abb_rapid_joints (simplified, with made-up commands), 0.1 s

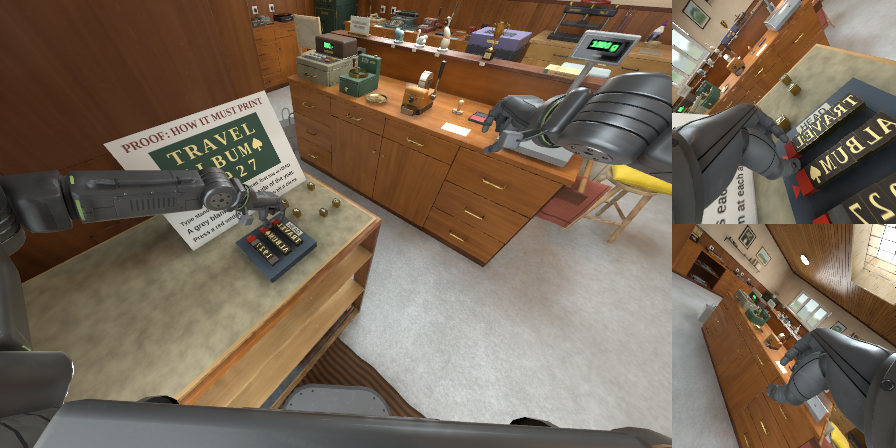R joints 119 72 -103 125 50 -61 65, 545 -267 316, 47 0 -88, 88 0 47, 19, tips 12 18 104, 13 61 105, 6 37 63, -9 34 55, -18 33 50. L joints 101 54 -123 103 81 -28 14, 543 196 55, 2 -1 -100, -76 65 -2, 15, tips 13 -20 104, 13 -59 106, 6 -37 60, -9 -34 52, -18 -33 47. Torso joints 730. Base. Camera 131 3 536, 65 3 -76, 5 -100 0
T_ROB_R: MoveAbsJ [119.2,72.1,-102.8,125.4,49.7,-60.9,65.3], v10, fine, tool0;
T_ROB_R: g_MoveTo 18.8;
T_ROB_R: Set_thumb [12.4,17.5,104.1];
T_ROB_R: Set_index [12.6,61.2,105.4];
T_ROB_R: Set_middle [5.5,36.5,62.6];
T_ROB_R: Set_ring [-8.5,33.9,55.1];
T_ROB_R: Set_little [-17.9,32.7,50.4];
T_ROB_L: MoveAbsJ [100.8,54.0,-122.7,103.3,80.8,-27.7,14.1], v10, fine, tool0;
T_ROB_L: g_MoveTo 15.4;
T_ROB_L: Set_thumb [12.7,-20.1,104.3];
T_ROB_L: Set_index [12.8,-59.1,105.6];
T_ROB_L: Set_middle [5.7,-37.0,60.0];
T_ROB_L: Set_ring [-8.6,-33.9,52.2];
T_ROB_L: Set_little [-18.2,-33.0,47.1];
Set_torso [730.0];
Set_base [0.0,0.0,0.0];

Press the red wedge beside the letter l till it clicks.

T_ROB_R: g_MoveTo 19.1;
T_ROB_R: Set_thumb [12.5,17.4,104.1];
T_ROB_R: Set_index [12.3,61.4,105.3];
T_ROB_R: Set_middle [5.5,36.6,62.7];
T_ROB_R: Set_ring [-8.6,33.9,55.3];
T_ROB_R: Set_little [-17.2,32.9,50.0];
T_ROB_L: MoveAbsJ [101.9,54.3,-122.1,103.7,82.3,-29.0,13.3], v80, fine, tool0;
T_ROB_L: g_MoveTo 7.6;
T_ROB_L: Set_thumb [12.7,-25.1,104.3];
T_ROB_L: Set_index [12.7,-53.1,105.6];
T_ROB_L: Set_middle [5.7,-37.1,61.9];
T_ROB_L: Set_ring [-8.6,-34.0,55.8];
T_ROB_L: Set_little [-18.1,-32.8,49.9];
Set_base [0.0,0.2,0.0];
